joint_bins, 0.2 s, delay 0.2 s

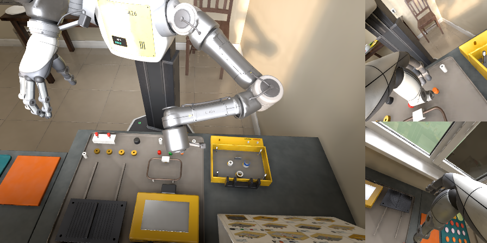R joints 106 40 -66 98 -104 94 -100, 561 38 443, 0 0 -100, 100 0 0, 104, tips 9 -10 133, 25 112 135, 7 113 135, -11 113 131. L joints 30 65 -43 124 103 -100 -100, 381 309 68, 0 1 -100, 95 32 0, 24, tips 15 -31 134, 26 -71 135, 7 -71 135, -11 -43 71. Torso joints 722. Base. Camera 856 467 836, -61 -20 -77, -30 95 0

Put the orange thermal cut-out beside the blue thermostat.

128 128 128 128 128 128 128 255 128 128 128 128 128 128 128 128 128 128 128 128 127 127 127 127 126 129 127 58 128 128 128 128 128 128 128 128 128 128 128 128 128 128 128 128
